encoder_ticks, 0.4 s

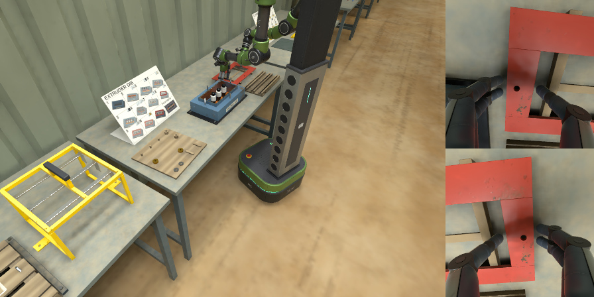R joints -9 19 55 39 -84 71, 523 -79 872, 0 -1 -100, 35 -94 1, 54, tips 0 -36 145, 12 35 147, -12 35 147. L joints 8 -7 86 41 -74 93, 421 196 873, -1 0 -100, 35 -94 0, 54, tips 0 36 145, 12 -35 147, -12 -35 147. Torso joints 833. Base. Camera -980 1297 1846, 58 -45 -68, -61 -79 1
1941,2259,2671,2492,1094,2854,54,0,-36,145,12,35,147,-12,35,147,2134,1965,3031,2514,1211,3106,54,0,36,145,12,-35,147,-12,-35,147,833,0,0,2048

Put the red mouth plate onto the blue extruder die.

1941,2259,2671,2492,1094,2854,34,0,-27,146,12,26,147,-12,26,147,2134,1965,3031,2514,1211,3106,30,0,19,143,12,-21,145,-12,-21,145,833,0,0,2048
